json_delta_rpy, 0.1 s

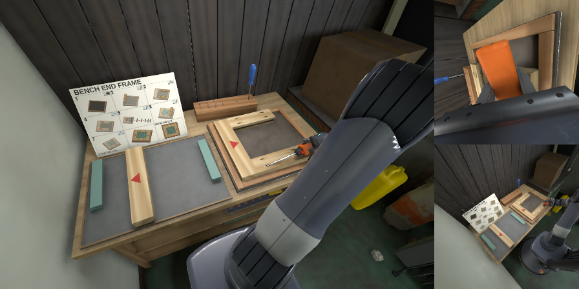R 355 -403 97, 71 -19 -68, -71 -17 -69, 42. Base. Head -20 49. Camera 14 124 680, 62 -23 -75, -35 -94 0

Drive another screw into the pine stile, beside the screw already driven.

{"arm": {"position": {"x": 0.0, "y": -12.1, "z": 4.2}, "grip": 0.29}, "base": {"forward": 0.0, "left": 0.3, "turn_left": 0.0}}
